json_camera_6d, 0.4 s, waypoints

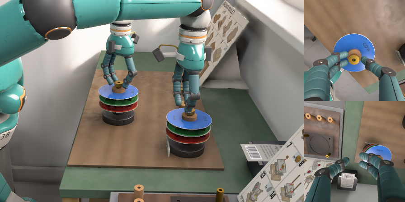R 78 4 868, -5 90 42, -22 -42 88, 23, tips 0 -20 146, 12 20 146, -12 19 146. L -98 -59 1130, -6 90 44, 80 31 -52, 30, tips 0 24 146, 12 -23 147, -12 -23 147. Base. Camera 567, 5 -90 -43
{"right": {"position": [0.078, 0.004, 0.868], "rotation": [-0.974, 0.052, -0.220, -0.221, -0.424, 0.878], "gripper": 0.023, "thumb": [0.000, -0.020, 0.146], "index": [0.012, 0.020, 0.146], "middle": [-0.012, 0.019, 0.146]}, "left": {"position": [-0.098, -0.059, 1.130], "rotation": [0.603, -0.318, 0.732, 0.795, 0.312, -0.520], "gripper": 0.030, "thumb": [0.000, 0.024, 0.146], "index": [0.012, -0.023, 0.147], "middle": [-0.012, -0.023, 0.147]}, "base": [0.000, 0.000, 0.000]}

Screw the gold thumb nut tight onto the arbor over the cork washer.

{"right": {"position": [0.078, 0.004, 0.867], "rotation": [-0.974, 0.052, -0.220, -0.221, -0.424, 0.878], "gripper": 0.023, "thumb": [0.000, -0.020, 0.146], "index": [0.012, 0.020, 0.147], "middle": [-0.012, 0.019, 0.146]}, "left": {"position": [-0.097, -0.060, 1.130], "rotation": [-0.297, -0.425, 0.855, 0.953, -0.070, 0.296], "gripper": 0.031, "thumb": [0.000, 0.024, 0.146], "index": [0.012, -0.024, 0.147], "middle": [-0.012, -0.023, 0.147]}, "base": [0.000, 0.000, 0.000]}
